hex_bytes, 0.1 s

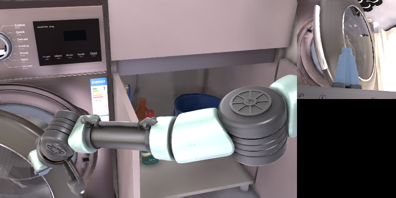R -242 458 560, -42 75 52, -76 3 -65, 0. Camera 973, 0 44 90, 100 0 0

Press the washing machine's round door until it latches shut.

7C478F840800800800FFF
